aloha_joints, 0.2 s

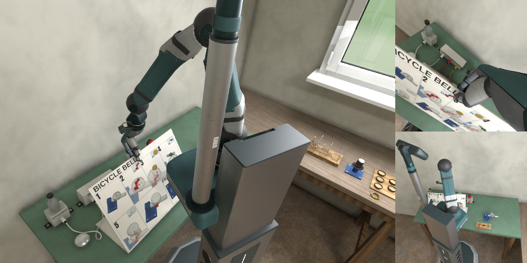R joints -46 11 136 25 27, 269 261 258, -49 -12 -86, 80 32 -50, 0, tips 15 39 124, 21 51 125, 2 52 126. Torso joints 743. Camera -432 452 953, 66 -43 -61, -49 -87 9
[-0.809, 0.193, 2.377, 0.437, 0.470, 0.00, 0.015, 0.039, 0.124, 0.021, 0.051, 0.125, 0.002, 0.052, 0.126, 0.743]

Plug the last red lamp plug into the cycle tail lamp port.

[-0.772, 0.260, 2.285, 0.465, 0.425, 0.00, 0.019, 0.069, 0.108, 0.019, 0.031, 0.114, 0.005, 0.040, 0.119, 0.743]
